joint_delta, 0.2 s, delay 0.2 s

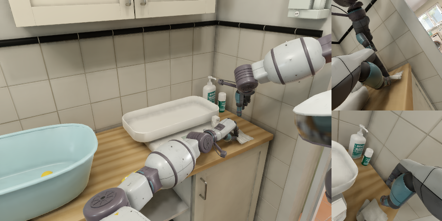R joints -5 134 27 107 71 -73 115, 773 -451 127, 9 -9 -99, 49 -86 12, 24, tips 21 27 153, 22 89 155, 9 54 93. L joints 102 13 -83 88 86 -9 -16, 725 -371 28, 15 -69 -70, -19 68 -71, 0, tips 21 -50 154, 24 -69 156, 9 -56 79. Torso joints 323. Camera 82 358 625, 78 -44 -44, -50 -86 -3

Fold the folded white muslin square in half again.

R429518504466453546531499t500500500i500500500m500500500 L500500500500502500498500t503475490i505526489m500500500
